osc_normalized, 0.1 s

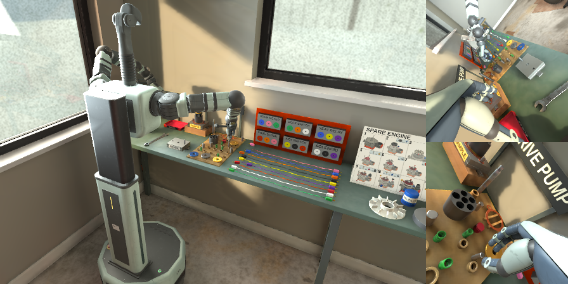R 535 -309 849, 0 0 -100, 95 33 0, 19, tips 13 23 105, 20 55 106, 5 55 105, -8 34 55. L 518 206 1014, 0 0 -100, -7 100 0, 81, tips 13 10 103, 18 -89 104, 3 -89 105, -11 -90 102. Base. Camera -927 -934 1638, 79 40 -46, 46 -89 2

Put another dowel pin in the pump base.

[0.000, 0.000, -0.021, 0.000, 0.000, 0.000, 0.52, 0.000, 0.000, 0.000, 0.000, 0.000, 0.000, 0.000, 0.000, 0.000, 0.000, 0.000, 0.000, 0.000, 0.000, 0.000, 0.000, 0.000, 0.000, -1.00, 0.000, 0.000, 0.000, 0.000, 0.000, 0.000, 0.000, 0.000, 0.000, 0.000, 0.000, 0.000, 0.000, 0.000, 0.000]
